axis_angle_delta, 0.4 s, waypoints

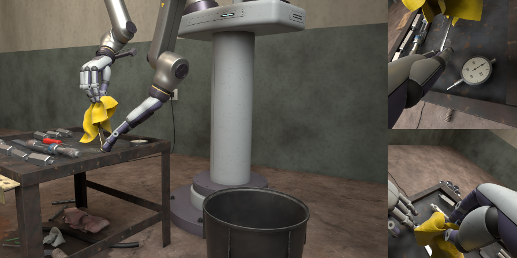R 522 -121 156, 8 16 -98, 90 41 14, 0, tips 18 47 135, 24 64 139, 5 61 138, -12 51 132. L 465 41 16, -11 10 -99, -73 66 15, 32, tips 61 -114 82, 34 -163 99, 5 -162 120, -22 -160 106. Camera 1004 777 211, -70 -70 -15, -70 71 0

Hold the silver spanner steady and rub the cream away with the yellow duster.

right position: 2.0 -3.9 -4.1; rotation: -0.21 -0.08 -0.98 0.3; gripper: 0.1; thumb: 0.2 2.4 -1.1; index: -0.2 -2.1 -0.8; middle: 0.0 -1.1 -0.6; ring: 0.0 -0.1 -0.1
left position: -0.3 0.2 -0.3; rotation: 0.56 0.72 0.40 1.4; gripper: 2.9; thumb: 0.2 0.0 0.0; index: -0.1 0.4 0.5; middle: -0.1 0.1 0.1; ring: 0.0 0.0 0.0
